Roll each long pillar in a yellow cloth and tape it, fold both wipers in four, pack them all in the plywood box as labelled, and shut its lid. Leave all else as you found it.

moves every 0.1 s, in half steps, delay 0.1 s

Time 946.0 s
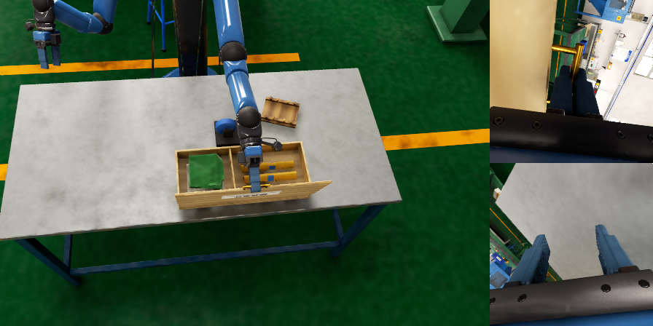C561 R338819526500579439527559576061e371834603 L531787384511531406504405469007e512783518

L497492529507500501500
L497492536510500501500
L496492539512500501506
L497492540510500501500
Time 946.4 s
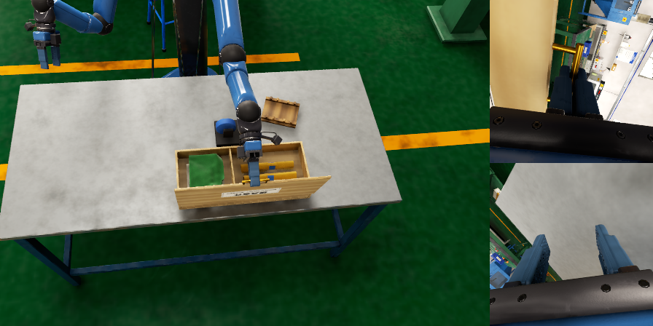C561 R338819526500579439527559576061e371834603 L530785391511537408505407463008e512789520

L496494539510500501500
L496496539512500501500
L496496539512500501500
L497498540509500500500
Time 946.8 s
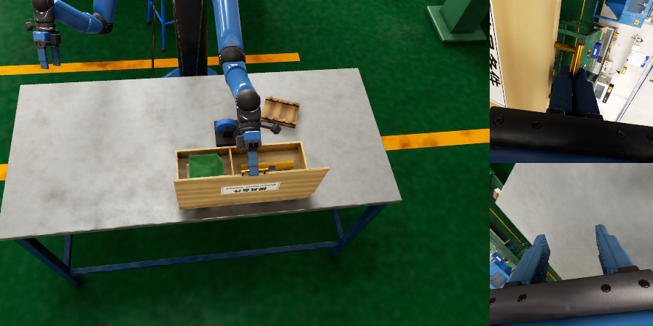C561 R338819526500579439527559576061e371834603 L529785399510545411506411455008e512794523

L497500540507500501500
L496502539509500500500
L496502539509500500500
L496504539509500500500
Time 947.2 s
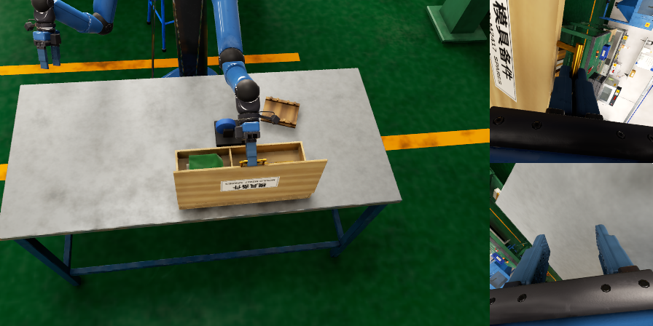C561 R338819526500579439527559576061e371834603 L528785408510551414506414450008e511799525

L496504539509500500500
L498506538509500500500
L498506530507500501500
L500506521504500500500
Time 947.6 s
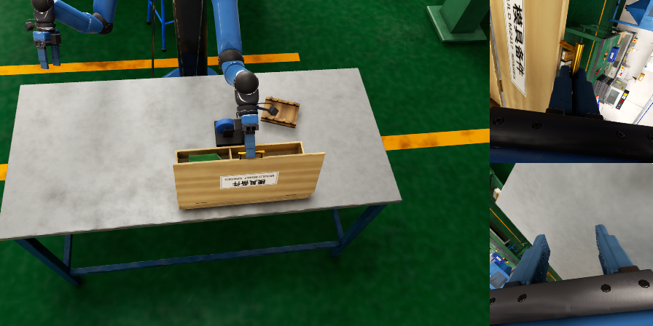C561 R338820526500579439527559576061e371834603 L527786416510556418507417445008e511802528

L499504512
hold
L502500499
hold
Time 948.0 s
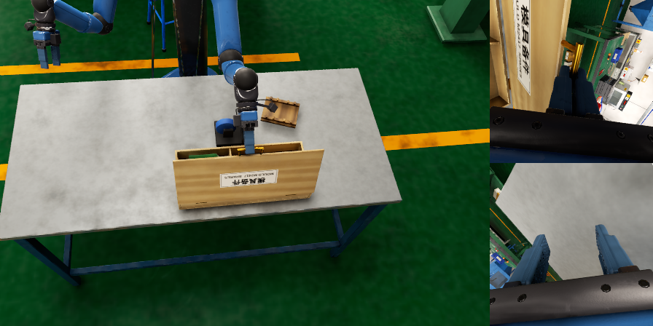C561 R338819526500579439527559576061e371834603 L527787418510557418507418444008e511803528

L503500501
L500502509503500501500
L499506519504500500500
L498510530507500501500
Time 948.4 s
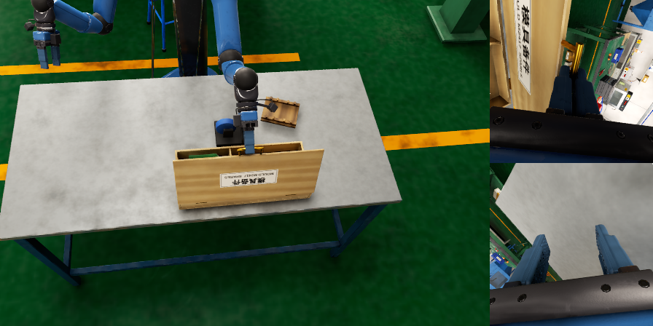C561 R338820526500579439527559576061e371834603 L527787419510558419507419442008e511804529

L498514538510500501500
L497516540510500501500
L497518540510500501500
L497520540510500501500
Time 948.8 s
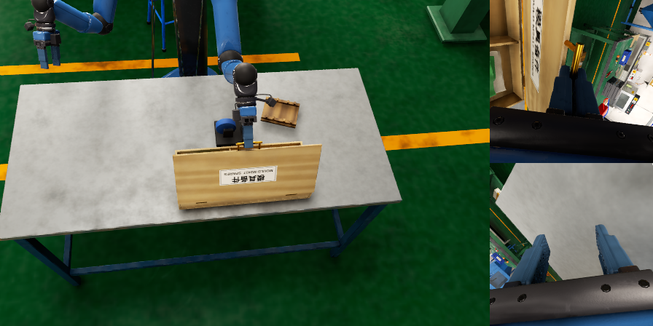C561 R338820526500579439527559576061e371834603 L526790427509563423508422438007e511808532

L497522540512500501500
L498524538512500501500
L498526538512500501500
L498526538512500501500
